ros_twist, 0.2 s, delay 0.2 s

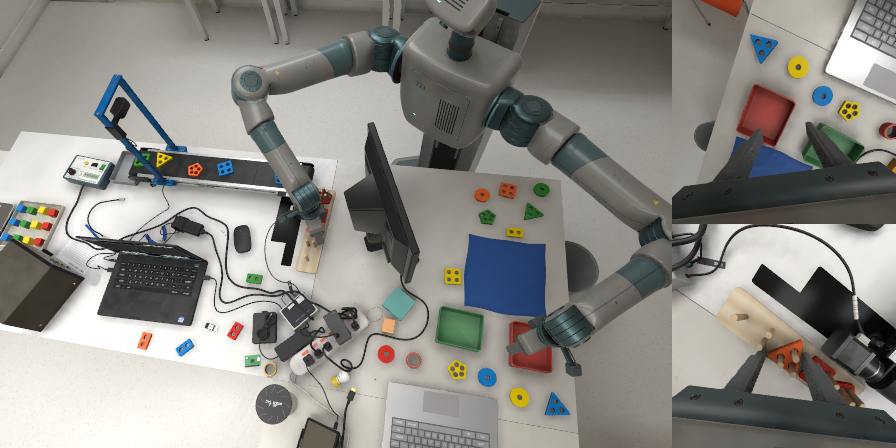R 582 -131 32, 1 -1 -100, -54 -84 0, 65. L 508 570 119, 0 0 -100, 88 -48 0, 80. Base. Camera 879 342 1265, -27 -32 -91, -63 77 -9

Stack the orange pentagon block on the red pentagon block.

right_twist: {linear: {x: -0.004, y: -0.010, z: 0.209}, angular: {x: -0.01, y: 0.01, z: -0.15}}
right_gripper: {position: 0.065}
left_twist: {linear: {x: 0.000, y: 0.000, z: 0.000}, angular: {x: 0.00, y: 0.00, z: 0.00}}
left_gripper: {position: 0.080}
cmd_vel: {linear: {x: 0.000, y: 0.000}, angular: {z: 0.00}}
